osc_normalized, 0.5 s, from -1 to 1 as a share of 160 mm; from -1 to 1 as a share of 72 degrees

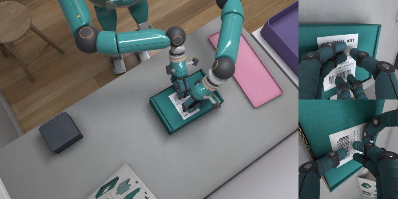R 641 59 912, 63 -7 -77, 77 16 62, 9, tips 0 -11 143, 12 15 146, -12 15 147. L 708 64 915, 19 -48 -86, 14 -85 51, 4, tips 0 11 145, 12 -11 147, -12 -9 146. Base. Camera 924 -180 1948, -27 11 -96, 32 95 1

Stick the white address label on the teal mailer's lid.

[-0.116, -0.166, 0.353, 0.073, 0.032, -0.020, -0.05, 0.000, -0.158, -0.013, 0.000, 0.097, 0.000, 0.000, 0.097, 0.000, -0.110, 0.149, 0.407, 0.010, -0.018, 0.006, -0.20, 0.000, 0.127, 0.000, 0.000, -0.116, -0.027, 0.000, -0.143, -0.059, 0.000, 0.000, 0.000]
